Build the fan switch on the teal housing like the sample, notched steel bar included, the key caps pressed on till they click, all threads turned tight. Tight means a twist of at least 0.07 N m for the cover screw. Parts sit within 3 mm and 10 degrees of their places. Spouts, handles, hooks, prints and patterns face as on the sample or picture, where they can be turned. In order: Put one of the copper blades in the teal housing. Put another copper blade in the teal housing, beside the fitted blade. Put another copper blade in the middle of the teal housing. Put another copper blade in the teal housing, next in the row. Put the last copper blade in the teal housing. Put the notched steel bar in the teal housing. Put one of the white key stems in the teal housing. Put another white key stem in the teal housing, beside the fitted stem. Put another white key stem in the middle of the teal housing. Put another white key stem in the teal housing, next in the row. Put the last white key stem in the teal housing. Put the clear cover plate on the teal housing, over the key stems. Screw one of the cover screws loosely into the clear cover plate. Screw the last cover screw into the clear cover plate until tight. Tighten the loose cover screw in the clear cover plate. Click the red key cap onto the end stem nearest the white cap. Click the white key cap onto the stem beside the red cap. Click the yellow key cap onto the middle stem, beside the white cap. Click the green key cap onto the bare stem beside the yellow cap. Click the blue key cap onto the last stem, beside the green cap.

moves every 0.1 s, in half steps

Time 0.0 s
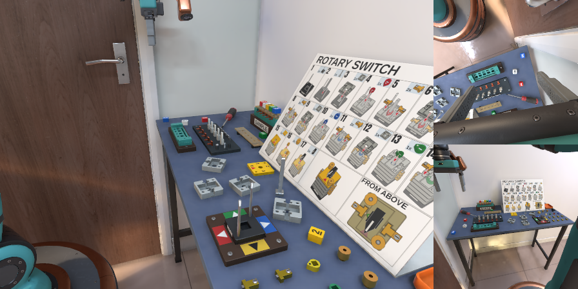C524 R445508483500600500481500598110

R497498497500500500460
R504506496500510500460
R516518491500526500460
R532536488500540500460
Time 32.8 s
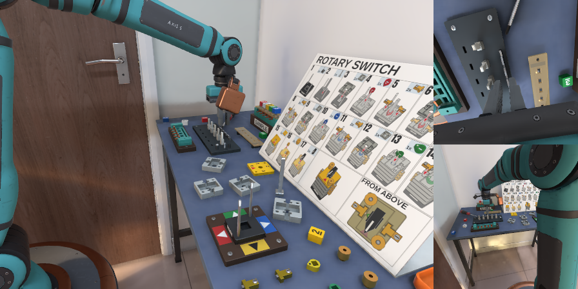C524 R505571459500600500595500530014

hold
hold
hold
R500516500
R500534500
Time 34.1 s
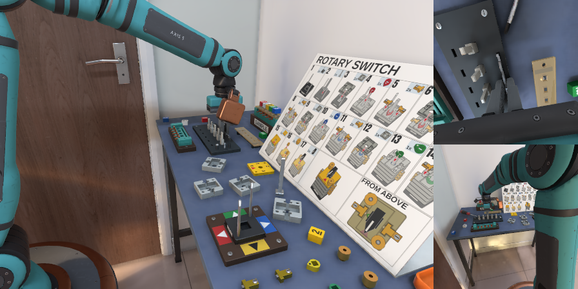C524 R505579460500600500595500530003

hold
hold
R500494497
R500474497
R497450497
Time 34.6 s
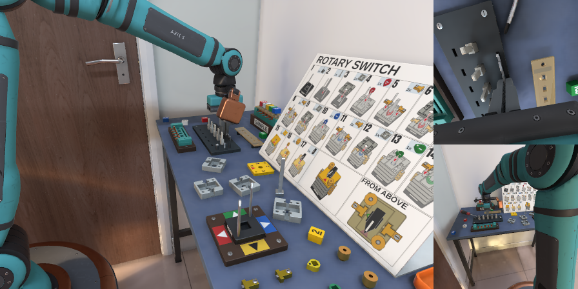C524 R505577460500600500595500530003

R483426496
R463418495
R434432492
R407454486
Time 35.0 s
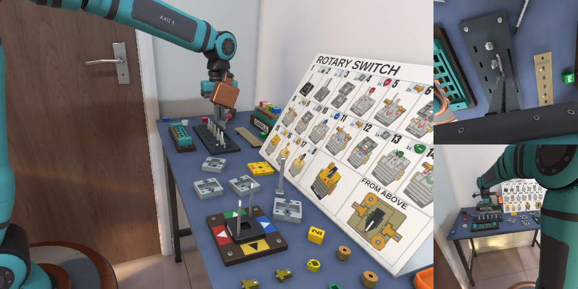C524 R498565459500600500595500530003

R388476485
R381492483
R381506483
R389520483
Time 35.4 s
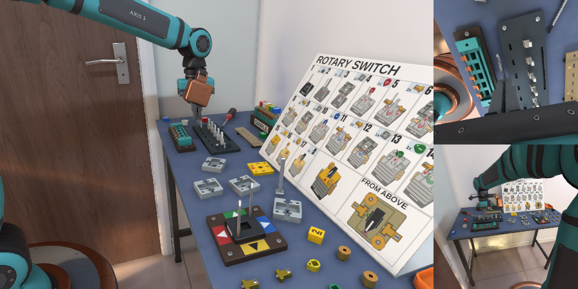C524 R480565456501600500595499530003

R416534486
R448540493
R475532496
hold
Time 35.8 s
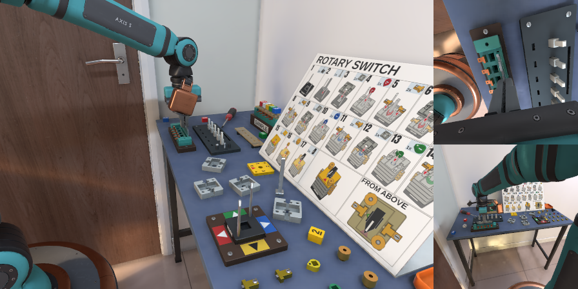C524 R471571455500600500595500530003

hold
hold
hold
R499504499
R499514499
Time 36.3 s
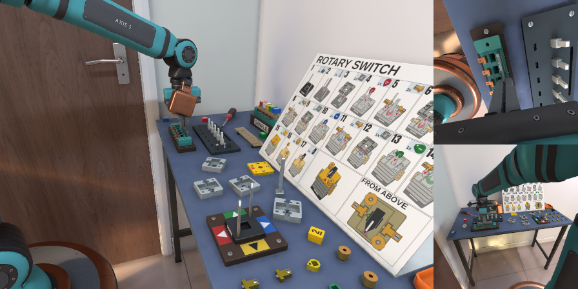C524 R471572455500600500595500530003

R499524499
R499526499
R499520499
hold
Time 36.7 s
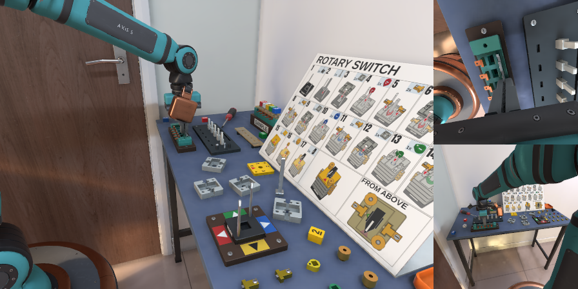C524 R471576456500600500595500530003

hold
hold
R497502497500498500510
hold
hold
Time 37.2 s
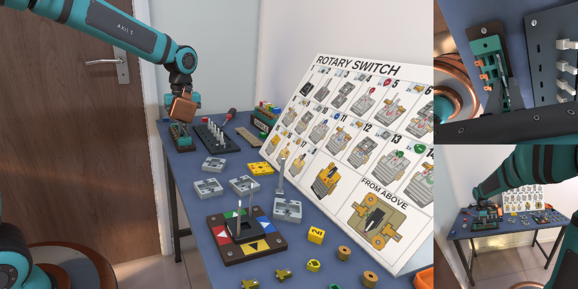C524 R471576455500600500595500531013

hold
R499488499
R499468499
R507448505
R522436518500500500503
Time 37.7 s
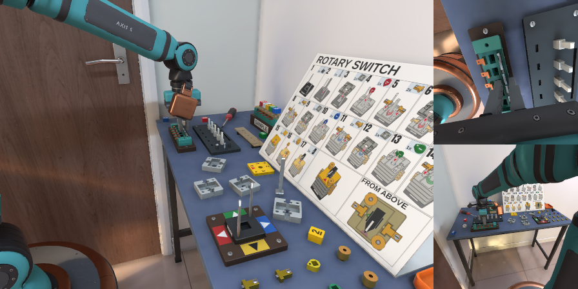C524 R471572456500600500595500531013

R543442537
R562462555
R574480565
R579492571
